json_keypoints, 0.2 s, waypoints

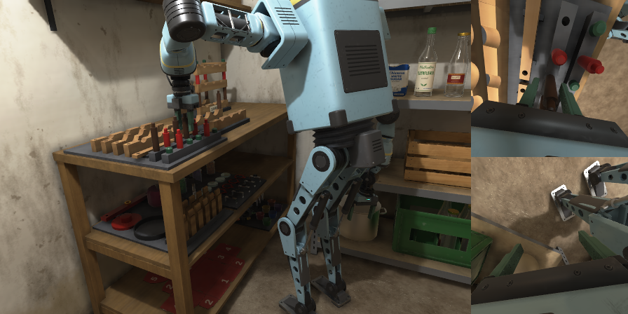R -26 -262 396, 6 14 -99, 30 94 15, 110. L 244 488 924, 1 0 -100, -88 -48 0, 41. Base. Camera -788 950 1172, 79 -52 -32, -56 -83 -4
{"right": {"points": [-33.1, -278.3, 515.0, -45.9, -323.1, 386.8, -6.3, -200.8, 405.9]}, "left": {"points": [243.4, 488.6, 1044.0, 217.3, 473.8, 923.9, 270.8, 502.7, 924.1]}, "base": [0.0, 0.0, 0.000]}

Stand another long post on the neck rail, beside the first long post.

{"right": {"points": [-33.2, -278.3, 515.0, -46.0, -323.2, 386.8, -6.5, -200.8, 405.9]}, "left": {"points": [243.4, 488.4, 1044.0, 234.9, 483.3, 923.9, 253.1, 493.2, 924.0]}}
